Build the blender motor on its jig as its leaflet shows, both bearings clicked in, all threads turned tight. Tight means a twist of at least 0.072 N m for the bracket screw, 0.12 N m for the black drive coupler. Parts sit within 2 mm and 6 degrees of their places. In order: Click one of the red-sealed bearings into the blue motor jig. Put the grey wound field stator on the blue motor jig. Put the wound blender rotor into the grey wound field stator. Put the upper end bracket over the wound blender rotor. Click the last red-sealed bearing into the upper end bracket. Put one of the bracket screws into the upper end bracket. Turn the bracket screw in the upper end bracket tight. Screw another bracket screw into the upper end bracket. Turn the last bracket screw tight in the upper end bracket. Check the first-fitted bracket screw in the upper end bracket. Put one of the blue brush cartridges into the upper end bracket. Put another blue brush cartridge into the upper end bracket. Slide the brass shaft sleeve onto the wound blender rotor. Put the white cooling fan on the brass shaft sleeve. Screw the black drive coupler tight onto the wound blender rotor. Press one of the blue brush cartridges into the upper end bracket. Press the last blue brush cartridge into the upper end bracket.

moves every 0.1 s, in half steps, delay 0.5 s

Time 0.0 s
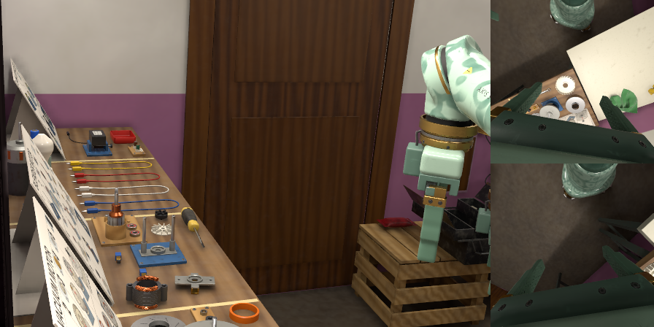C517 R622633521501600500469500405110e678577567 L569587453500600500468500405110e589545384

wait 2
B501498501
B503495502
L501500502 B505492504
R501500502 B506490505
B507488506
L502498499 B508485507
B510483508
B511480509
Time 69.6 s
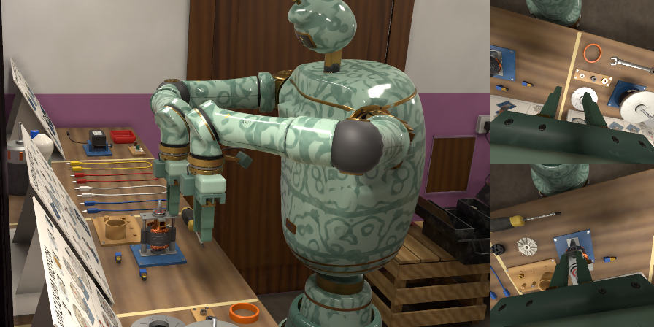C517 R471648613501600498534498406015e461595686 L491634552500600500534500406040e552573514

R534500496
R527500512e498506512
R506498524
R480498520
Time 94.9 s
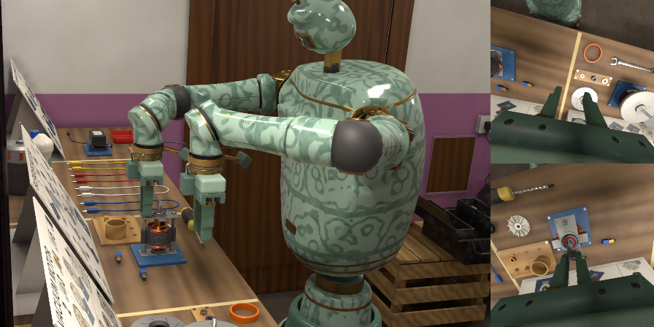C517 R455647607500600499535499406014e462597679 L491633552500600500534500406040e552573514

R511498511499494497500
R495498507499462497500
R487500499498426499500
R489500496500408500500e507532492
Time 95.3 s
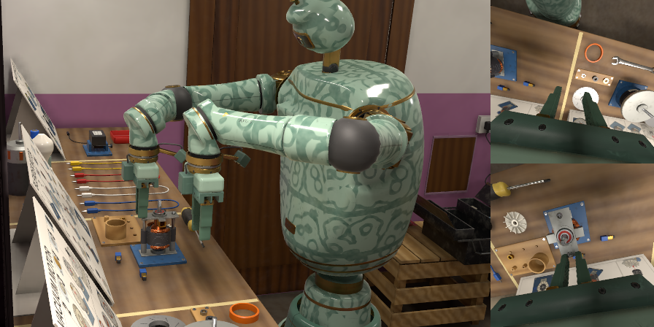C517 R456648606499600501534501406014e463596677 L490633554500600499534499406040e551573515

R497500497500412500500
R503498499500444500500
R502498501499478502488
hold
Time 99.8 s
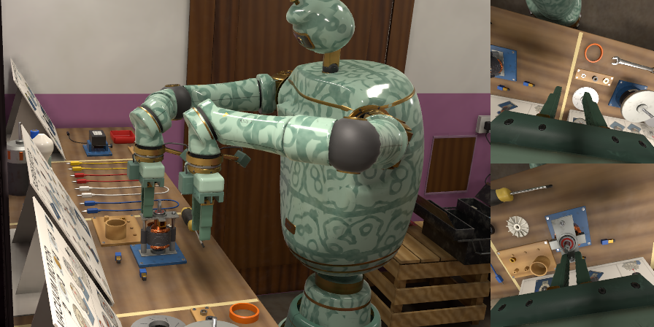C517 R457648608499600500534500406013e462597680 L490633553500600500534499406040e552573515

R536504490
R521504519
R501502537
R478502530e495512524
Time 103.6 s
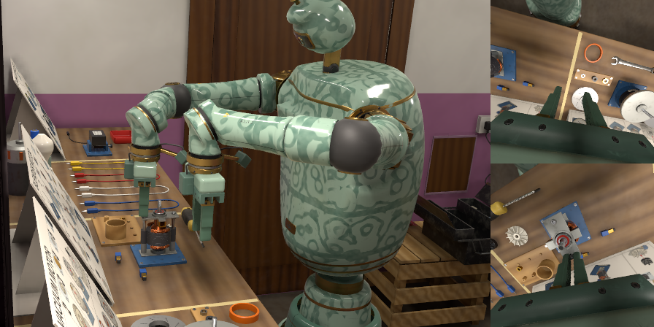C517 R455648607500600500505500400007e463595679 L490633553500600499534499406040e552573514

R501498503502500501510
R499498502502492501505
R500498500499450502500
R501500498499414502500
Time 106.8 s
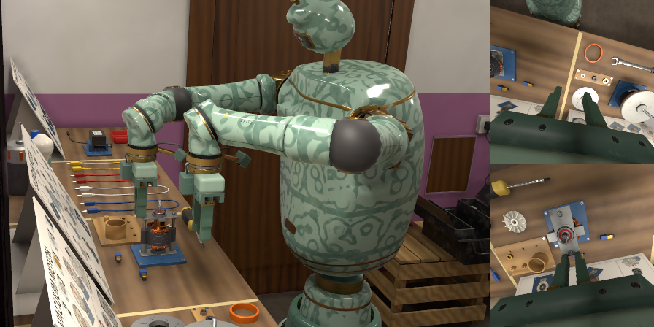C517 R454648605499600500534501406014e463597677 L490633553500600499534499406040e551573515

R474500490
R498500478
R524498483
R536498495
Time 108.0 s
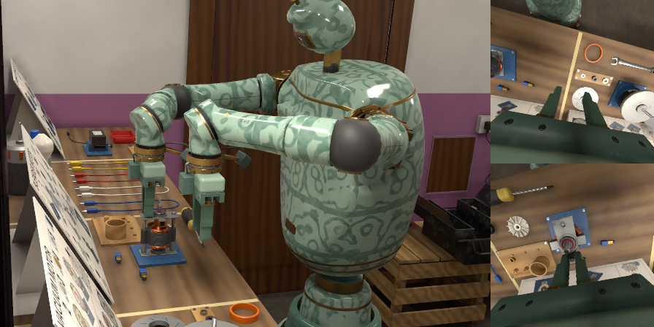C517 R457647607500600500544500410012e463598679 L490633553500600500534499406040e552573514

hold
hold
hold
hold
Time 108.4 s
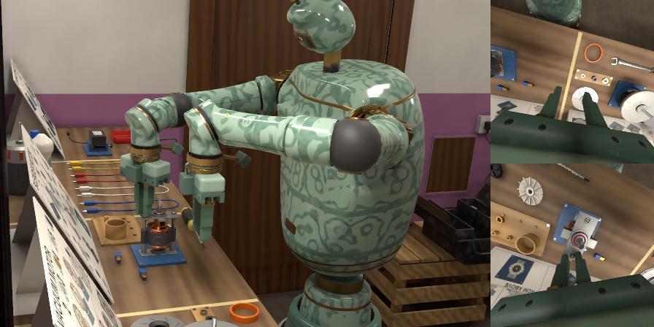C517 R456648606500600500586500449012e464602677 L490633553500600499534499406040e552573514

hold
R499498502500522500500
R499498502500542500500
R499498502500552500500
R499498502500552500500
R499498502500552500500e497490501
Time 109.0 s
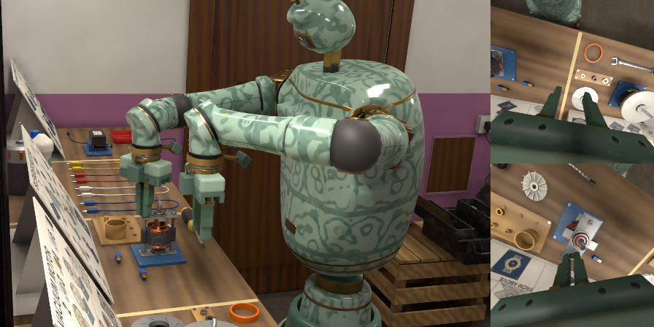C517 R456648606500600500587500450007e464602677 L490633553500600499534499406040e552573514

R499498504500552500500
R499498504500552500500
R499498504500552500500
R499498504500552500500
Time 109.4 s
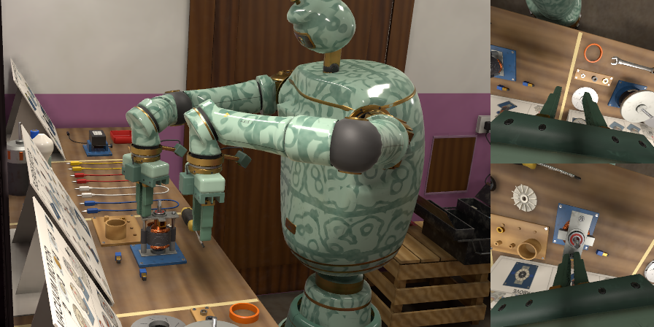C517 R455648606500600500565500424007e463599678 L490633553500600499534499406040e552573515

R501498503500552500500
R501498503500552500500
R501498503500548500500
R501498503501530498500
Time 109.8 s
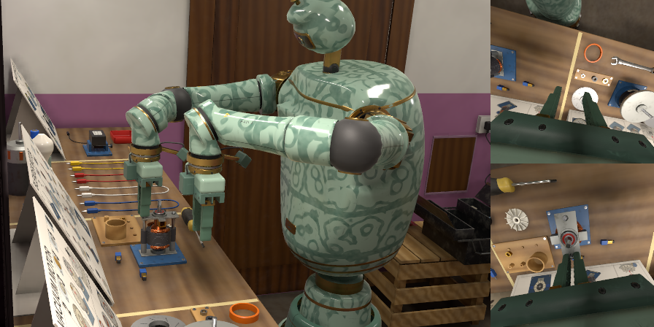C517 R455648606500600500533500406007e463597678 L490633553500600499534499406040e552573514

R501498503501512498500
hold
hold
R499498502502500501510
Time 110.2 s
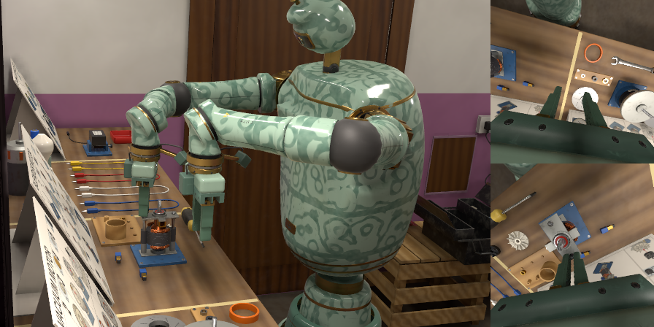C517 R455648607500600500497500400007e462594679 L490633553500600499534499406040e552573514

R499498502502492501505
R500498500499452502500e503520499
R503500499499414502500
R500500506500432500500
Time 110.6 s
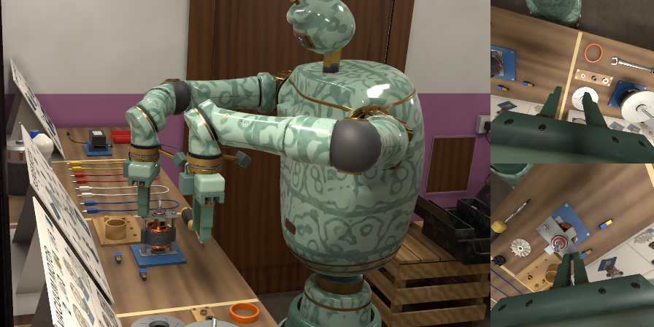C517 R455648607500600500491500400007e462593679 L490633553500600499534499406040e552573514

R495500513500472500500
R486500514
R480500512
R489500496
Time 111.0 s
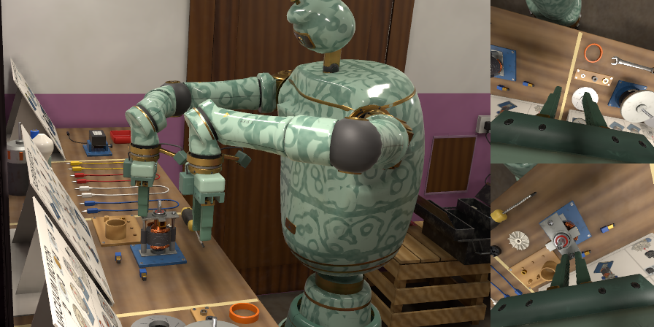C517 R455648607500600500522500402012e463596679 L490633553500600499534499406040e552573515

R503500480
R526502478
R536502490502500501500
R525498514
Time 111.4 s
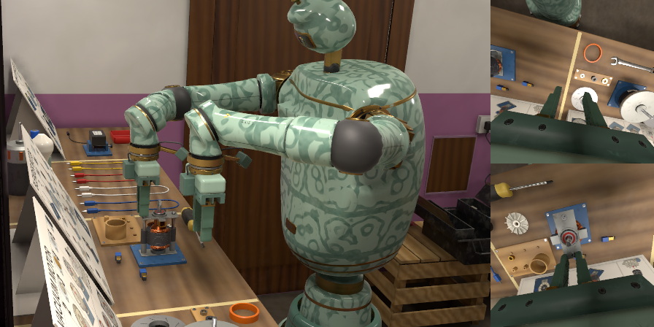C517 R454647607500600498535498406014e463598680 L490634552500600500534500406040e552573514

R505496526
R479498522
R465500508
R479502488
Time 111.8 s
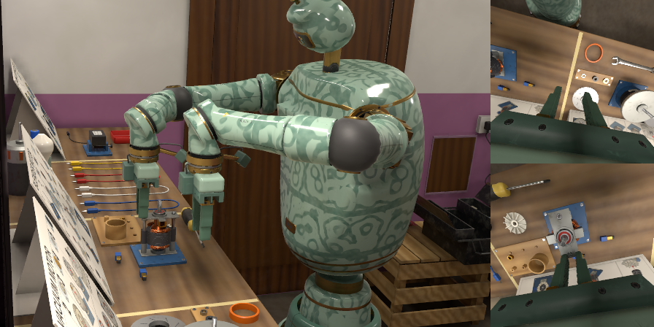C517 R456648606499600501534501406014e463597677 L490634553500600499534499406040e551573515

R501502468
R526502471e507506475
R536502490
R523500513
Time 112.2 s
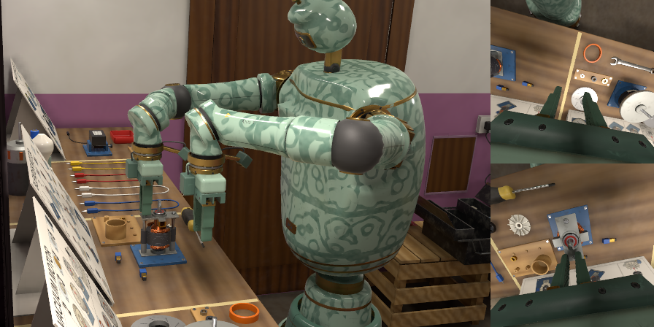C517 R454647608500600500535500406012e462597680 L491633553500600500534499406040e552573514

R505496526
R480498520
R466498506
R476500491
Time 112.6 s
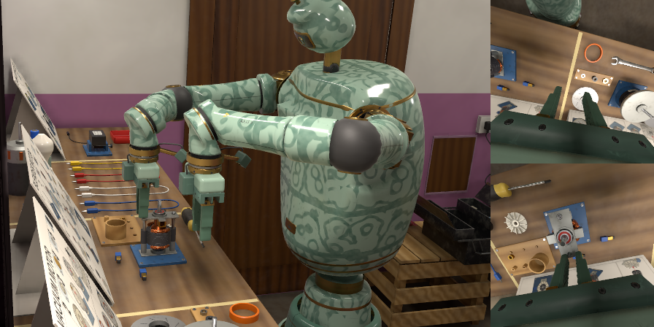C517 R456648606499600501534502406014e463597677 L490633553500600499534499406040e551573515

R500500478
R524498481
R536498495
R527498514
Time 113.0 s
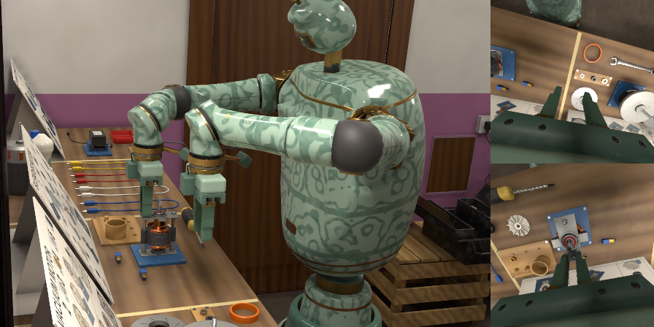C517 R454648607500600499535499406014e463597679 L491633552500600500535500406040e552573514

R505496526
R479498522
R465500508
R477502487
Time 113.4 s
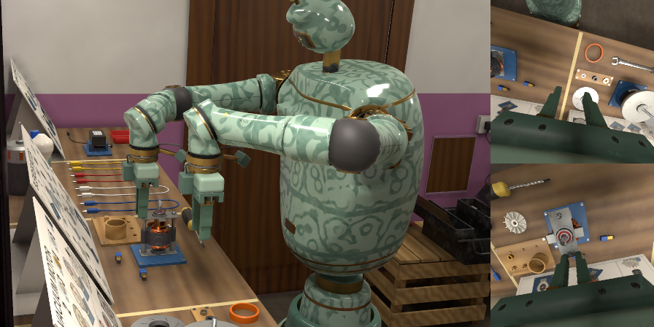C517 R456648606499600501534501406014e463597677 L490633554500600499534499406040e551573515

R501502468e511506466
R526502471
R535502492
R525498514
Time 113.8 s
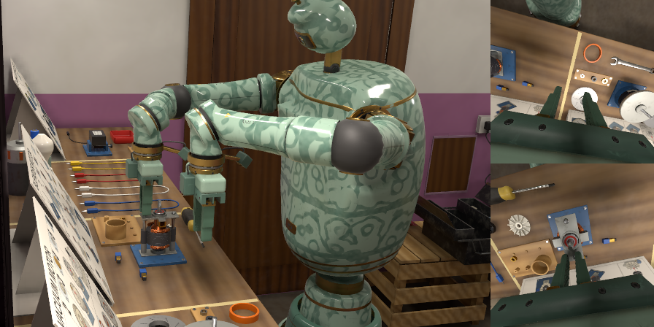C517 R453647608500600500534500406012e462597680 L490633553500600499534499406040e552573514

R505496526
R480498520
R467498507
R476498491
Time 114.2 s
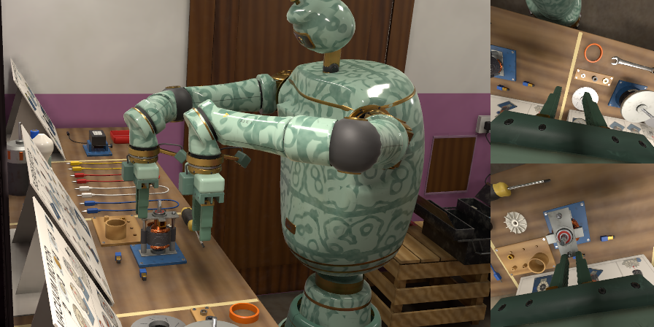C517 R456648606499600501534502406014e463597677 L490633553500600499534499406040e551573515

R497498480
R522500483
R537498493
R528498506
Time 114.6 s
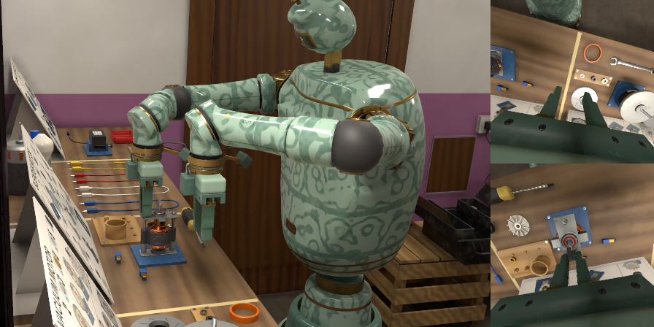C517 R454648607501600499535499406014e463597679 L491633552500600500534500406040e552573514

R512496513499494497500
R495498507498462499500
R485498499500426500500e505530498
R489500496500408500500
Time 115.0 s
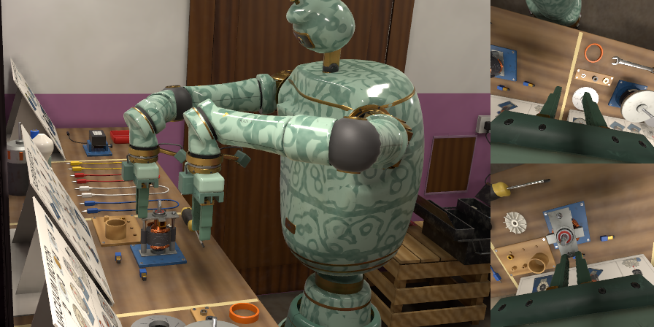C517 R456648606499600501534501406014e463597677 L490633553500600499534499406040e551573515

R499500497500410500500
R503500499500442500500
R502498501500478500488
hold
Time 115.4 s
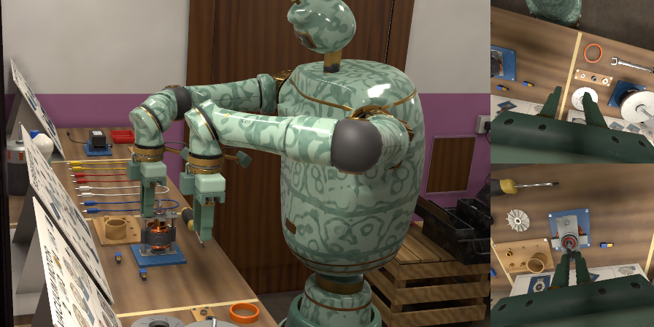C517 R456647606499600500558500418012e463599678 L490633553500600499534499406040e552573514

hold
hold
hold
hold
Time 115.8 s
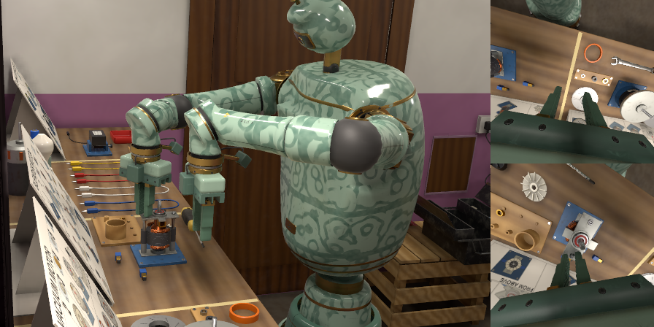C517 R456648606500600500587500450012e464603677 L490633553500600499534499406040e552573514

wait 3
R499500502
hold
hold
R499500504500522500500
R499498504500542500500
R499498504502552501500
R499498504502552501500
R499498504502552501500
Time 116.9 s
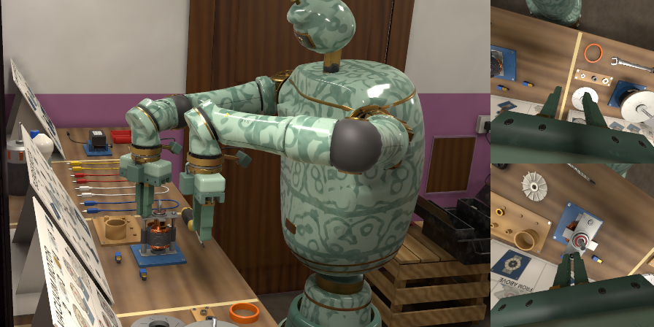C517 R456648606500600500587500450007e464603677 L490633553500600499534499406040e552573514

R499498504500552500500e497490503
R499498504500554500500
R499498504500554500500
R499498504502552501500
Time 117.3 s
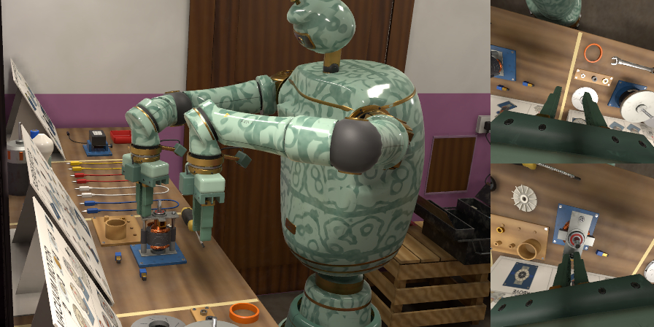C517 R455648606500600500566500424007e463600678 L490633553500600499534499406040e552573514

R500498504502552501500
R500498504502552501500
R500498504500550500500
R500498504500532500500
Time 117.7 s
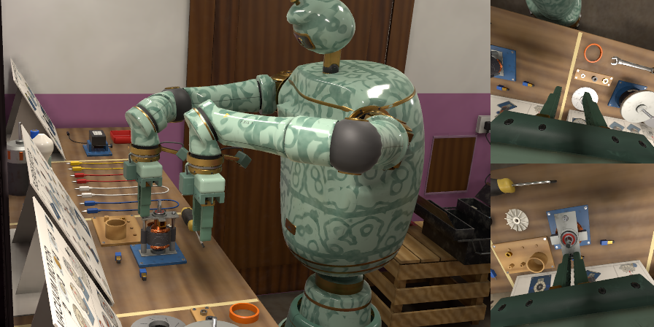C517 R455648606500600500533499406007e463597678 L490633553500600499534499406040e552573514

hold
hold
R499498504502500501510
R499498504502492501505
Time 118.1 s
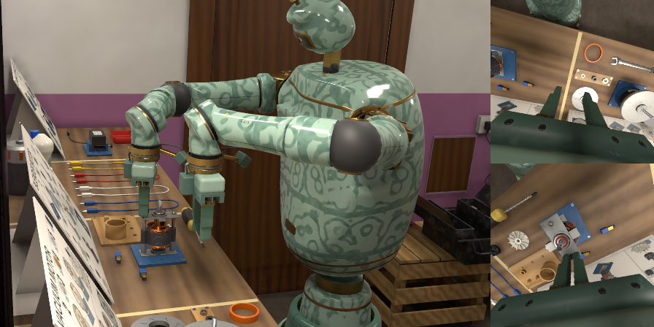C517 R455648607500600500497500400007e462594679 L490633553500600499534499406040e552573514

R502498501500452500500e503520499
R503500499500416500500
R500500506500434500500
R495500513500474500500
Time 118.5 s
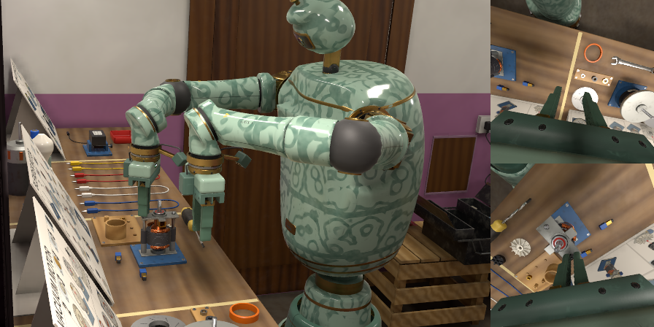C517 R455648607500600500492500400018e462593679 L490633553500600499534499406040e552573514

R485500516
R479500511
R485500494
R501500481503502503500
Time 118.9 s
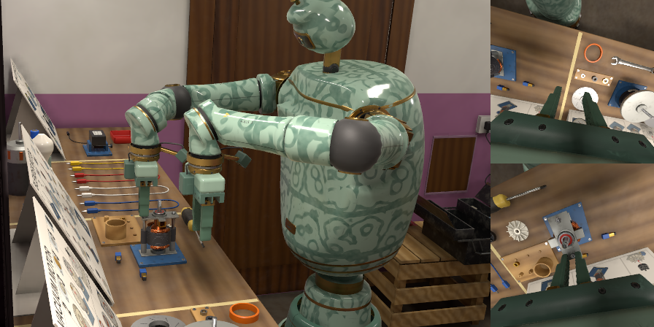C517 R455648607500600500533500405013e463597679 L490633553500600500534499406040e552573514

R523500485
R536498495
R524498516
R505498527
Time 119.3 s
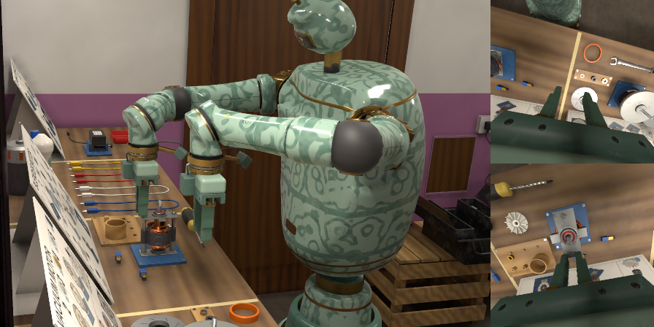C517 R453648606501600499535499406013e463598679 L490633553500600500534500406040e552573514

R479498522
R465500508
R476502491
R503502469
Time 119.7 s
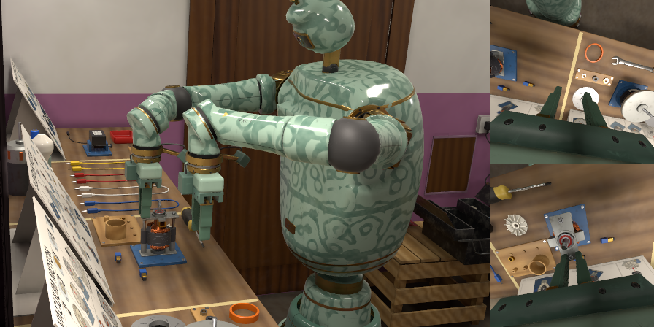C517 R457648607499600500534500406012e463597678 L490633553500600499534499406040e551573515

R528502472
R536502490e501506496
R524496516
R505496526
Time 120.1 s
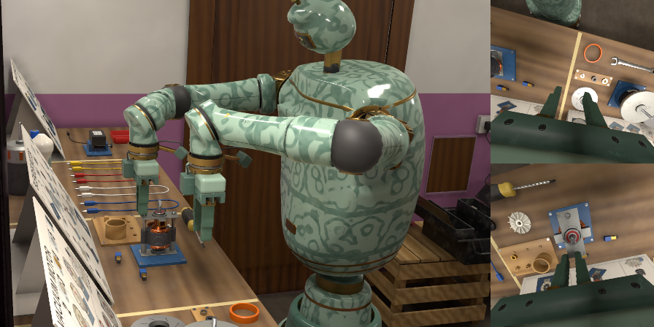C517 R453647608500600500534500406012e463597679 L490633553500600499534499406040e552573514

R479498522
R465500508
R480502486
R504502467
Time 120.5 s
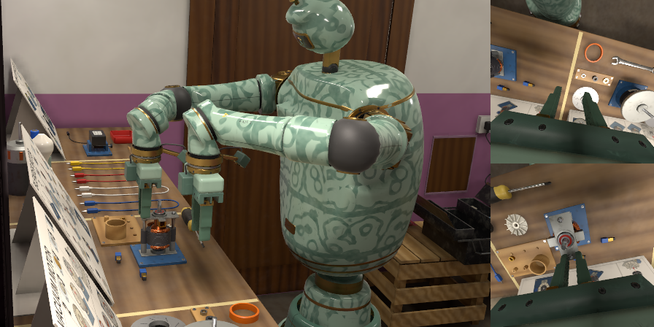C517 R457648607499600501534501406012e463597678 L490633553500600499534499406040e551573515

R526502471
R535502492
R521502519
R499502536
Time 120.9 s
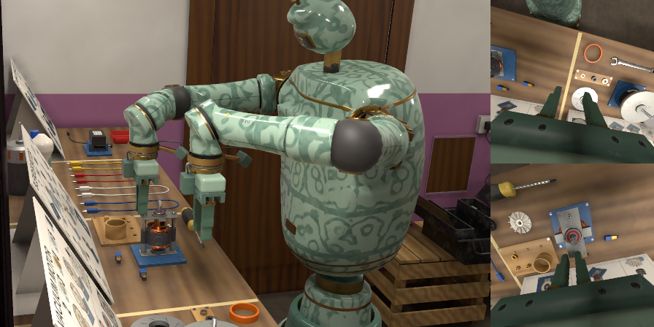C517 R453647608500600500534500406012e463597679 L490633553500600499534499406040e552573514

R476502529
R465500512
R467500509
hold
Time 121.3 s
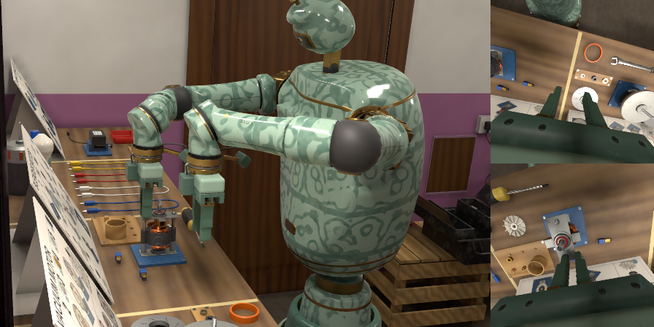C517 R457647606500600500534500406012e463597678 L490633553500600500534499406040e552573514

hold
hold
R504502489
R515502467
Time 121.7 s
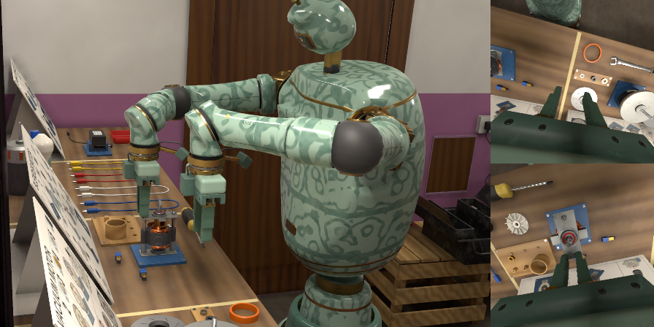C517 R454648607501600498534498406015e462597680 L491634552500600500534500406040e552573514

R530502471e509504471
R536502490
R522498515
R505496526
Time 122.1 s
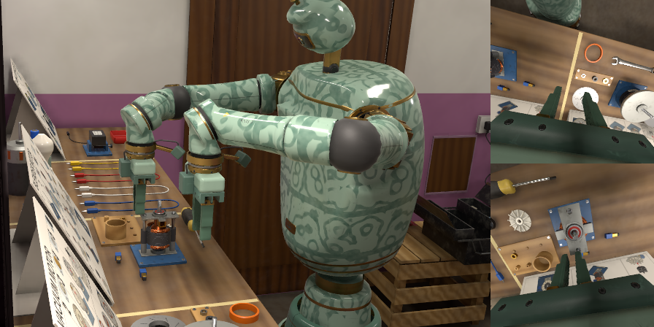C517 R453647608500600500534500406012e462597680 L490633554500600499534499406040e551573515

R479496522
R465498508
R476500491
R501502475
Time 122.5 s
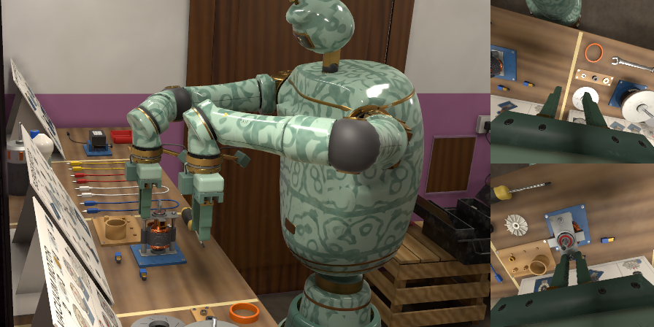C517 R457648607499600501534501406012e463597678 L490633553500600499534499406040e551573515

R523502473
R535502488
R522498515
R507496526
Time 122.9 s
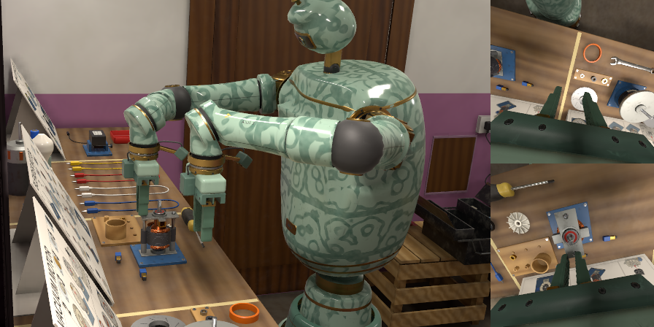C517 R453647608500600500534500406012e463597679 L490633553500600499534499406040e552573514

R481496523
R465500508
R477502487
R504502467e511506466
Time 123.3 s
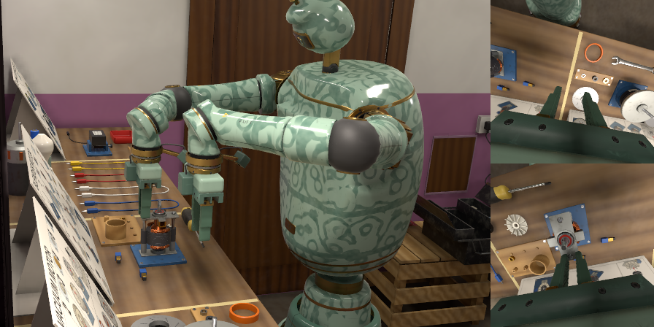C517 R457648607499600501534501406012e463597678 L490633553500600499534499406040e551573515

R526502471e507506475
R536502490e501504496
R528498506
R513496511498494499500
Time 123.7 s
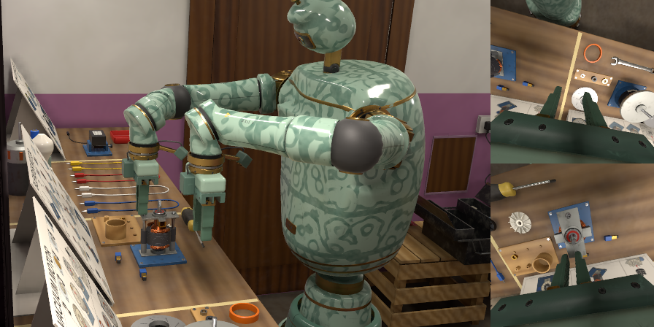C517 R453647607500600500534500406012e463597679 L490633553500600499534499406040e552573514

R497496507498462499500
R487498501499426497500
R488500498501408498500
R497500497500410500500
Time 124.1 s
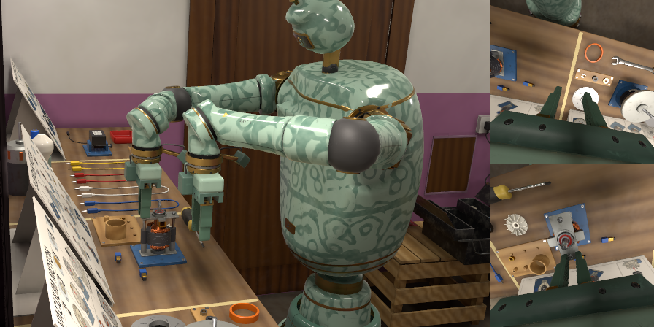C517 R457648606499600501534501406013e463597678 L490633553500600499534499406040e551573515

R503498499499442502500e504518495
R502498501500478500488
R502498501500496500500
R499500502
